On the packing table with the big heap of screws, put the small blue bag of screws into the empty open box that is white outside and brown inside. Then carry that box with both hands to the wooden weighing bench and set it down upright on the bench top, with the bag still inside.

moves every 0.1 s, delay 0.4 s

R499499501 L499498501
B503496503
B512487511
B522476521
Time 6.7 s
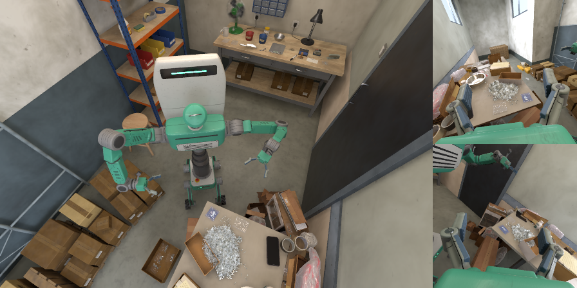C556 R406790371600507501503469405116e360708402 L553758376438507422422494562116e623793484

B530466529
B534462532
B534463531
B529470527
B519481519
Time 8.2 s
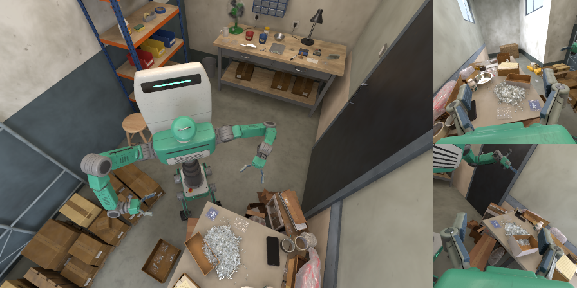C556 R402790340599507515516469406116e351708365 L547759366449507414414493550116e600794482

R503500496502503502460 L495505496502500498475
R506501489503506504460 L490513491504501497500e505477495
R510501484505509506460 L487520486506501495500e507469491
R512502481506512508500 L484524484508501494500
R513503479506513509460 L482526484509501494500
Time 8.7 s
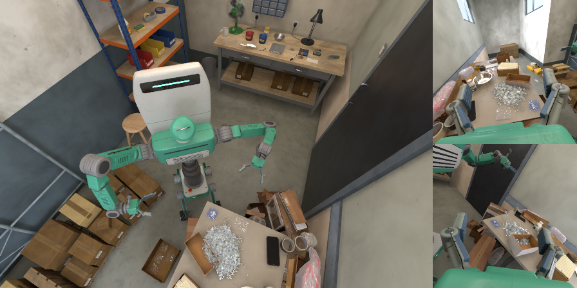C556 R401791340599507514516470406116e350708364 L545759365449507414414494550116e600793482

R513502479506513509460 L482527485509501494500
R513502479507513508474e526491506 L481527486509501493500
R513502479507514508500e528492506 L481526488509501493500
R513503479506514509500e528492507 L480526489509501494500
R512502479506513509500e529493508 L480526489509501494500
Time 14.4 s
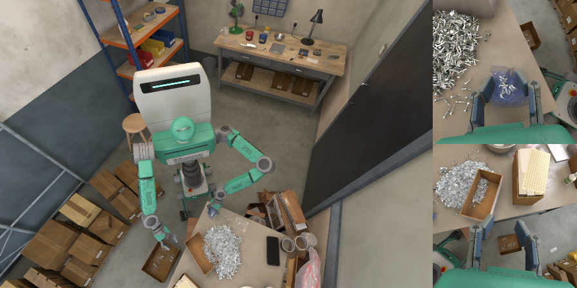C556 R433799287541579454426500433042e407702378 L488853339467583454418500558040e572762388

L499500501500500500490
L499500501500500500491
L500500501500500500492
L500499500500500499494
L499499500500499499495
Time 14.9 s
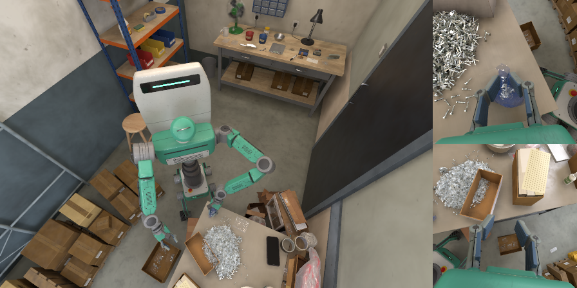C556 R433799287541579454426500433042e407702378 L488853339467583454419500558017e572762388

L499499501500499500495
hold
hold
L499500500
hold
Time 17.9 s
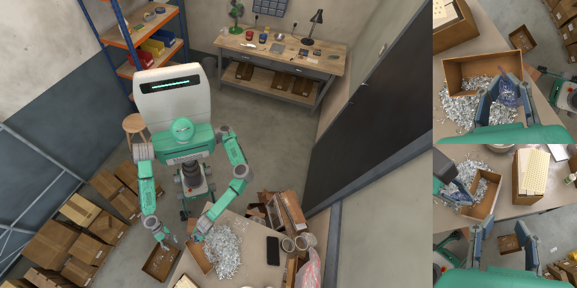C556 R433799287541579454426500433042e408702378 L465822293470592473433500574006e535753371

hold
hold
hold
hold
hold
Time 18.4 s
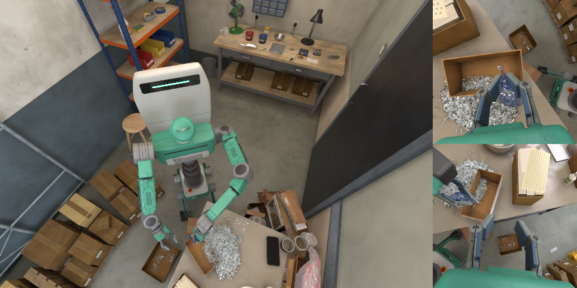C556 R433799287541579454426500433042e407702378 L465822294470591473433500575006e536753371

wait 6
L496508497
L493519493500501500500
L492528493
L493531494
L495532497
L497531499
L499526500
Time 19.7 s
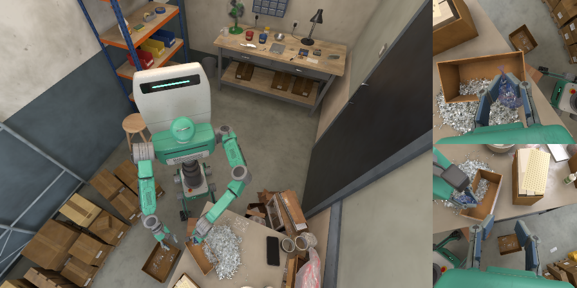C556 R433799287541579454426500433041e407702378 L463828291469591473434500575006e533757370

L499521500
L500517500
L500515501
L500508501
hold
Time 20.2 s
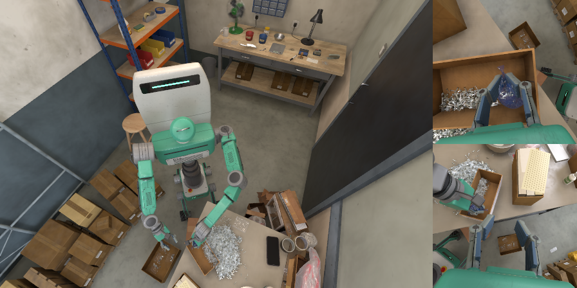C556 R433799287541579454426500433042e407702378 L461845289470591473434500575006e528768367

hold
L500498501500500500490
hold
hold
hold
hold
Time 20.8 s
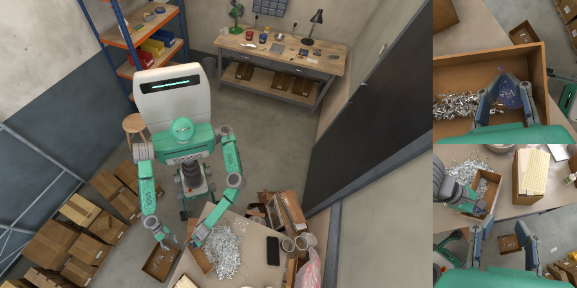C556 R433799287541579454426500433042e407702378 L460851289470591473434500575006e527773367

L501498502
L502498502
L502498502
hold
hold
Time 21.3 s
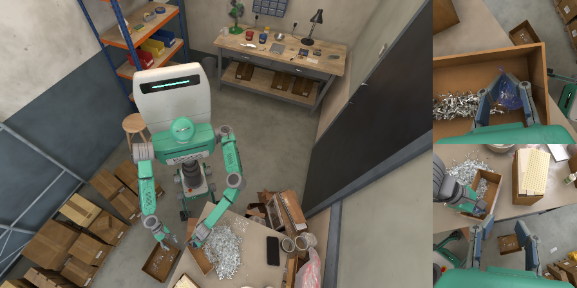C556 R433799287541579454426500433042e407702378 L460851289470591473434500575004e526773367

hold
hold
hold
hold
hold
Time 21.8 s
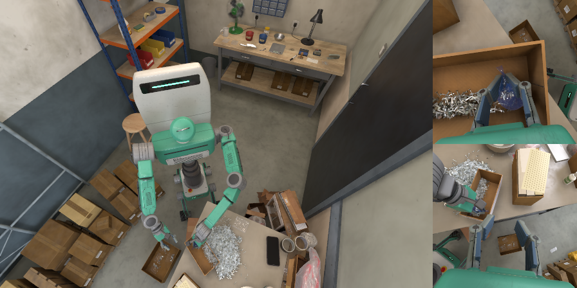C556 R433799287541579454426500433042e407702378 L461851289469591473434500575004e527773367

hold
hold
hold
hold
hold
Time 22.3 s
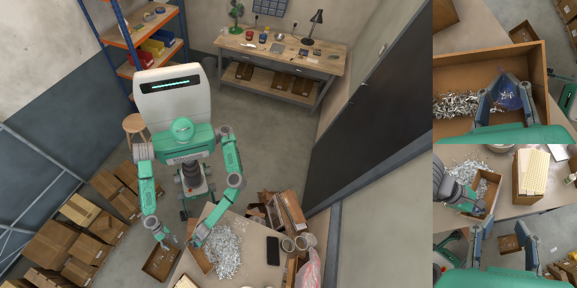C556 R433799287541579454426500433042e407702378 L461851289469591473434500575005e527773367

hold
hold
hold
hold
hold
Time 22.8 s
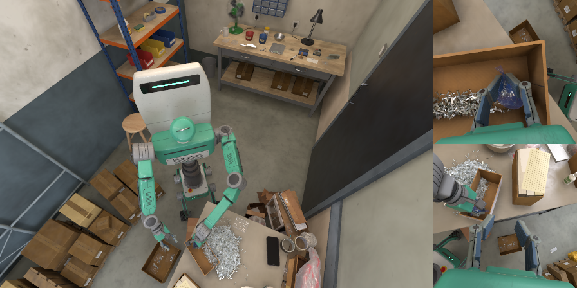C556 R433799287541579454426500433042e407702378 L461851289470591473434500575005e527773367

hold
hold
hold
hold
hold
hold
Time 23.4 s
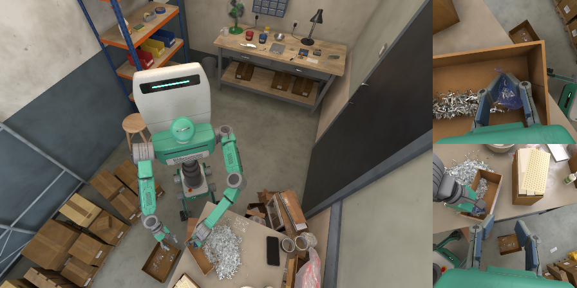C556 R433799287541579454426500433042e407702378 L461851289470591473434500575005e527773367

hold
hold
hold
hold
hold
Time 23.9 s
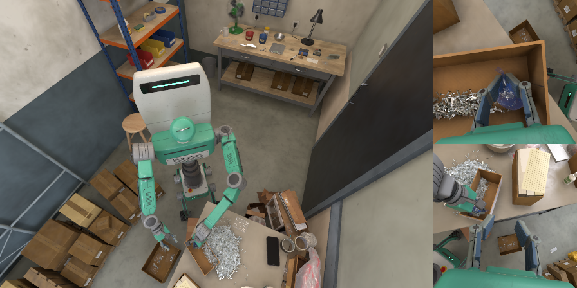C556 R433799287541579454426500433042e407702378 L461851289469591473434500575004e527773367

hold
hold
L500498501500500500518
hold
hold
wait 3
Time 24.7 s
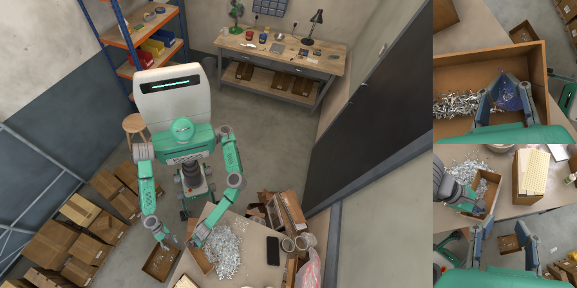C556 R433799287541579454426500433042e407702378 L461851289470591473434500575004e527773367

L500498502499500500516
hold
L501499501500500500500
L501499501
hold
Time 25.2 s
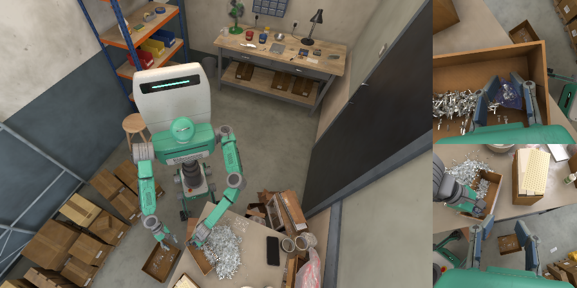C556 R433799287541579454426500433042e407702378 L461851289469591473434500575022e527773367

L501488502
L503475504
Re498501495 L504466505
L504463505500499500500
R501500501e493501493 L505465505500496500500
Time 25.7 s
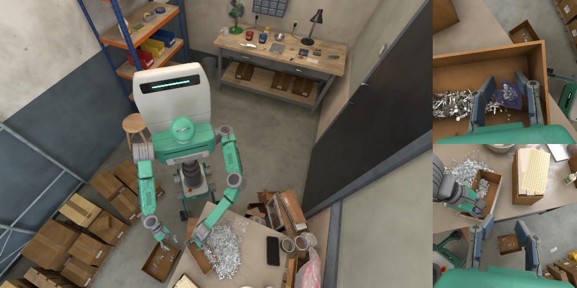C556 R433799287541579454426500433042e407702378 L461851289469591473434500575038e527773367

R501502500500501500500e491502491 L506468505499492500500
R502503499e492503491 L506478504498488500500
R503504500e494504490 L506489503497485500500
R503504500500501500500e494504490 L506496503497483501500
R503504499e494504490 L505497503497483501500e491481503
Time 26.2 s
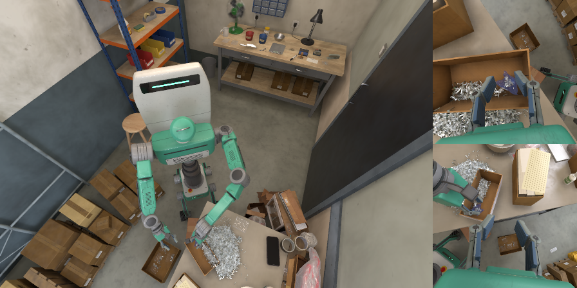C556 R433800287541579454426500433042e405702377 L463835291470591472432500573038e532761369

R503504499 L505497503497483500500
R503504499 L505496503497483500500
R502504499500501500500 L506497503497482500500
R503504499 L506497503497482500500
R503504500499501500500 L505496503496483500500
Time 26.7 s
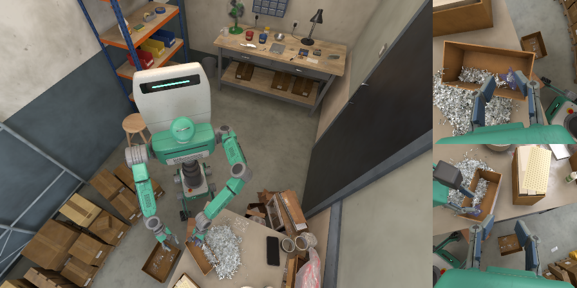C556 R434803286540579454425500434041e400702373 L466829292479589460414503551038e531749372

R503505500 L505496503496483500500
R503505500500501500500 L505497504497482500500
R503504499 L506497503497482500500
R504505499 L506497503497483500500
R505506500500501500500 L506497504497483500500
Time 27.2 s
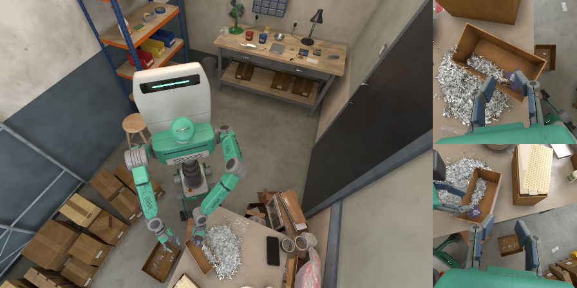C556 R436806284540579453424500435041e400704371 L469828293494586450402505520038e523739374

R507508500 L506497504497482500500
R510510500499501500500 L505497503497482500504
R513513500499502500500 L506497503497483500500
R516517501500502500500e505515486 L506497504496483500500
R519520502500502500500e510517486 L506497504496483500500e495509496
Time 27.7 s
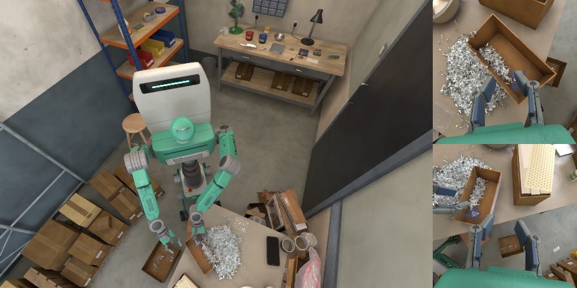C556 R437810283539579453423500436042e400706368 L472827294511583446401504487038e514734376

R522521502500502500500e523519491 L506497504497483500500e498512494
R520519502500502500500e530519497 L506498503498486501500e497510495
R517515503499502500500e526517500 L504497503498490501500e498509496
R509508502e515511499 L502497502499494500500e499508497
R503502502e504506497
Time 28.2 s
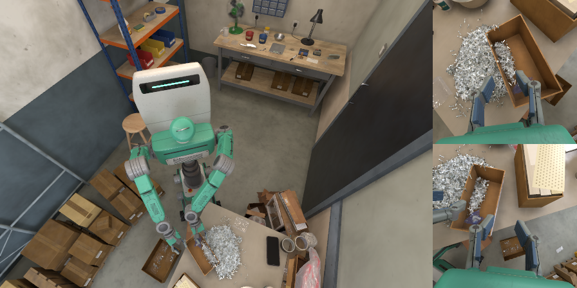C556 R445818283538579452421500439042e402712362 L474826295529580447411502455042e507735376

Re499503496 L500499501
hold
hold
hold
R501499502
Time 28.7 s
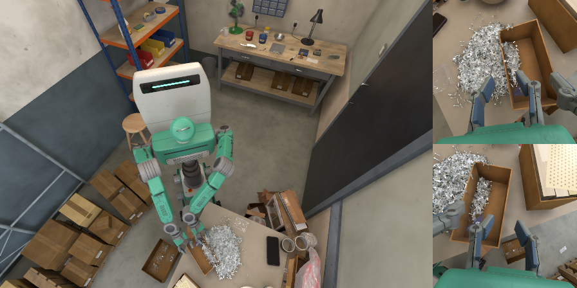C556 R452826283536579450419500441042e413718362 L476825296536579451420500441042e507737374

L501499501
hold
hold
hold
hold
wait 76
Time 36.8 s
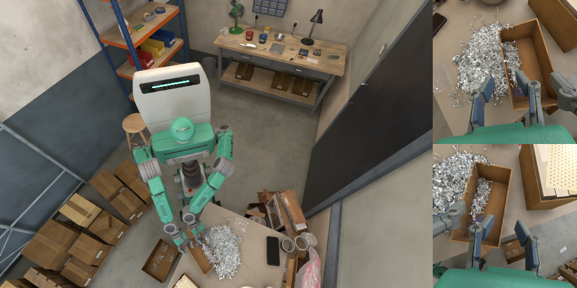C556 R452826283536579450419500441042e414718362 L476826296536579451419500441042e507737374

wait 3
R503507499 L501507500
R505516496 L502516499
R506523494e505522485 L503523497e503523491
R507524494e502524482 L504524497e508527490
R506523494e502523484 L504522496e506525491
R505520495e504522487 L504520496
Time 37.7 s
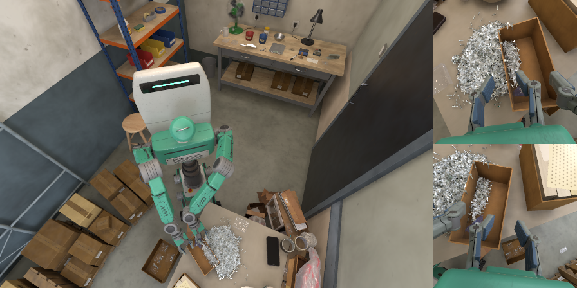C556 R453828282536579450420500441042e414719362 L476828296537579451420500441042e506738374

R504517496e505521490 L505518496
R504514497e505518492 L504514497
R503507499e502512494 L502507499
Re499506496 L501501501
hold
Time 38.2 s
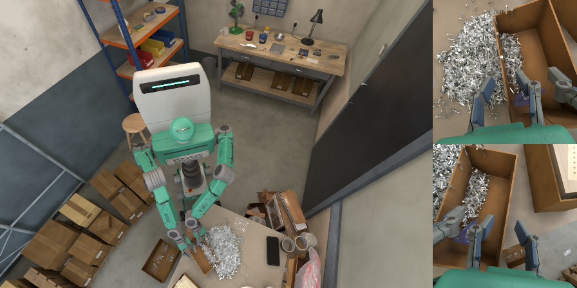C556 R456841278536579450419500441042e418730355 L478841293537579451420500441042e508749370

R500498501500500500460 L500498501500500500460
R500499501500500500460 L500498501500500500460
R500499502500500500460 L500498501500500500460
R500499502500500500462
L500499502499500500460
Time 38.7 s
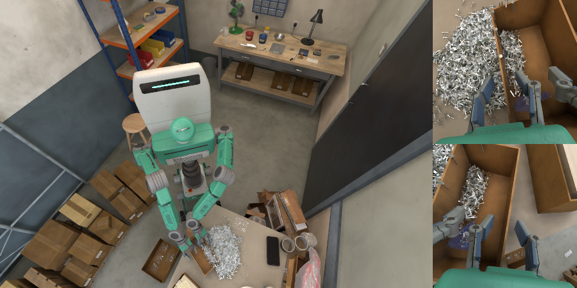C556 R457844277536579450419500441042e420734354 L479845292537579451419500441042e508753369

L500499501
L500499501
hold
hold
hold
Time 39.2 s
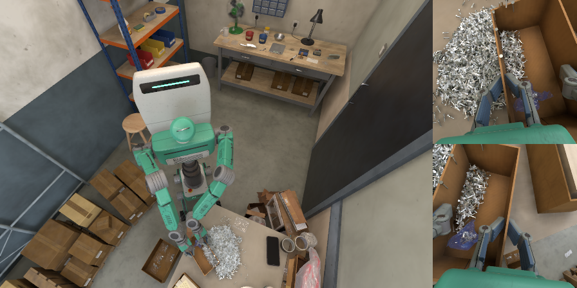C556 R457845277536579450419500441004e419735354 L479844292537579450420500441004e508753369

hold
hold
hold
hold
hold
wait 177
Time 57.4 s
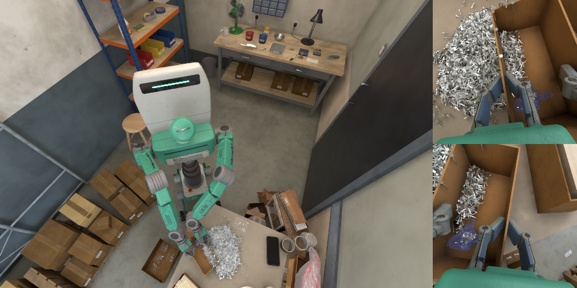C556 R457845277536579450419500441003e419735354 L479845292537578450420500441003e508753369

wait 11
R501486502 L500486501
R500473502 L500473501
R500460503 L500461502
R500457506 L499456504
R499455508499501499500 L499454507500501500500
R498456512 L498455510500502500500
R497456518500502499500 L498455515500502500500
